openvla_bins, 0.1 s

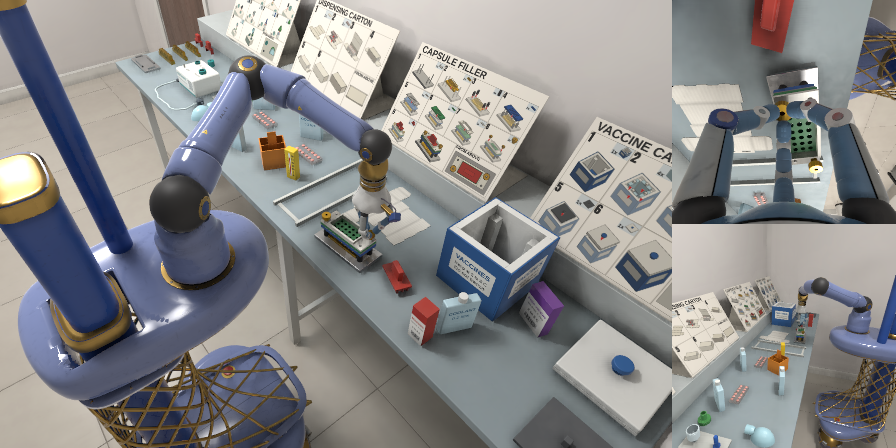R 86 16 1144, 1 72 70, -100 4 -2, 12, tips 0 -14 143, 14 4 144, -12 6 144. Base. Camera 906, 0 -72 -69

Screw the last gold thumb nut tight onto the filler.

128 128 128 128 99 99 66 128 127 129 130 129 129 128 129 129 128 128 128
